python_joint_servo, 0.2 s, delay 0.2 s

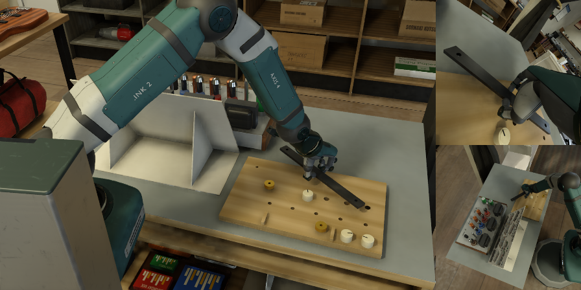R joints 52 50 102 -9 -1, 440 -464 41, -1 -1 -100, 63 -78 0, 10, tips 17 29 106, 18 64 108, 7 45 63. Torso joints 668. Base. Camera -436 -345 767, 80 13 -59, 14 -99 -3
arm.servo_j([0.909, 0.867, 1.776, -0.150, -0.021])
arm.gripper.move(0.010)
arm.move_thumb(0.017, 0.029, 0.106)
arm.move_index(0.018, 0.064, 0.108)
arm.move_middle(0.007, 0.045, 0.063)
torso.move(0.668)
base.move(0.000, 0.000, 0.000)

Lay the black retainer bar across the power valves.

arm.servo_j([0.869, 0.710, 1.829, -0.048, -0.021])
arm.gripper.move(0.000)
arm.move_thumb(0.017, 0.035, 0.104)
arm.move_index(0.019, 0.056, 0.104)
arm.move_middle(0.007, 0.045, 0.062)
